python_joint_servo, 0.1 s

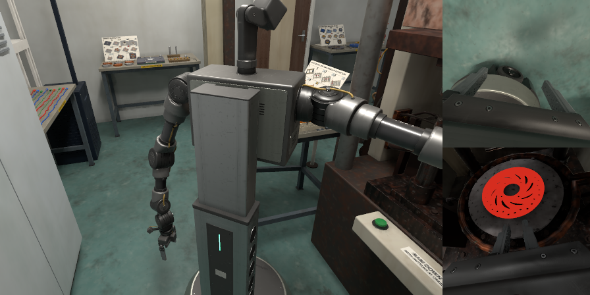R joints 103 115 -107 83 -36 -11 -87, 294 -890 984, 56 -49 -67, -66 -75 0, 24. L joints 1 29 -122 44 15 -18 -145, -22 384 389, 0 0 -100, 98 18 0, 110. Torso joints 753. Base. Camera -808 -339 1549, 78 40 -48, 44 -90 -2
right.servo_j([1.790, 2.003, -1.864, 1.448, -0.625, -0.184, -1.512])
right.gripper.move(0.024)
left.servo_j([0.015, 0.499, -2.135, 0.764, 0.258, -0.312, -2.533])
left.gripper.move(0.110)
torso.move(0.753)
base.move(0.000, 0.000, 0.000)

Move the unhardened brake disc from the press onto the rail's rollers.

right.servo_j([1.805, 1.861, -1.950, 1.251, -0.558, -0.101, -1.501])
left.servo_j([0.014, 0.498, -2.135, 0.762, 0.258, -0.311, -2.533])
